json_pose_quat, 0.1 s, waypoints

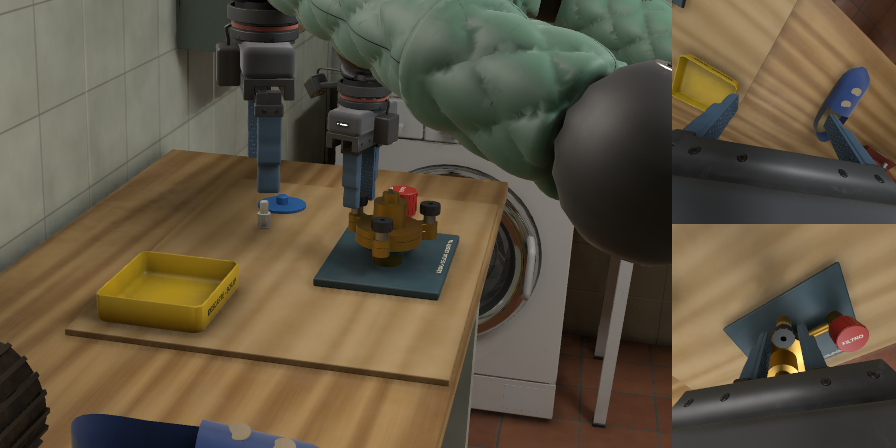R 606 -403 100, 0 0 -100, -60 -80 -1, 34. L 764 -57 247, 0 0 -100, 0 100 0, 110. Camera 854 987 553, -15 -93 -33, -99 14 4
{"right": {"position": [0.606, -0.403, 0.100], "rotation": [0.002, -0.948, 0.318, -0.002], "gripper": 0.034}, "left": {"position": [0.764, -0.057, 0.247], "rotation": [0.001, 0.000, -1.000, -0.001], "gripper": 0.110}}

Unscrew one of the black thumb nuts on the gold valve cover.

{"right": {"position": [0.606, -0.402, 0.100], "rotation": [0.000, -0.781, 0.624, 0.000]}}
